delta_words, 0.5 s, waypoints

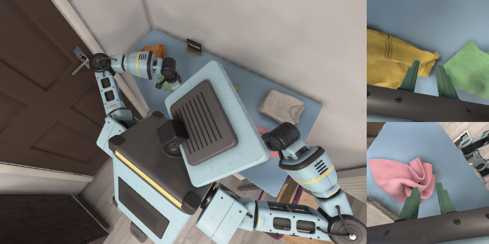R 266 774 175, 0 100 1, -91 1 -41, 31. L -136 865 563, 2 100 0, -41 1 91, 33. Base. Camera 1746, -10 92 38, 99 10 0

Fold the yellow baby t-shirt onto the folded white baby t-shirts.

R right 0 L right 1 down 3 ccw 18 tipleft 1 B500500500
